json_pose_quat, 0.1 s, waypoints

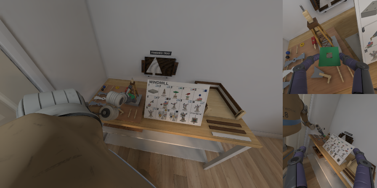R 382 -259 368, 5 100 -7, 95 -2 30, 126, tips 0 -74 146, 0 74 147. L 350 493 167, 64 43 -64, 34 -90 -27, 47, tips 0 31 145, 0 -33 146. Base. Head 48 41. Camera 75 63 635, 50 56 -66, 74 -67 0
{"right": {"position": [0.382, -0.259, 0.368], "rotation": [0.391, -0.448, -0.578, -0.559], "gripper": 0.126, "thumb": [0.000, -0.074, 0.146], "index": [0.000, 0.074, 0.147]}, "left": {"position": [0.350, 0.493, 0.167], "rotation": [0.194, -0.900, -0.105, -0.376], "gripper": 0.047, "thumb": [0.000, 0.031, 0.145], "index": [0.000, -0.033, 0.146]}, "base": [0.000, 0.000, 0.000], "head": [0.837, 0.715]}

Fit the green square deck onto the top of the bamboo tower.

{"right": {"position": [0.382, -0.260, 0.367]}, "left": {"position": [0.366, 0.529, 0.260], "rotation": [0.261, -0.900, -0.049, -0.345], "gripper": 0.033, "thumb": [0.000, 0.008, 0.138], "index": [0.000, 0.002, 0.134]}, "base": [-0.001, 0.000, 0.000], "head": [0.825, 0.713]}
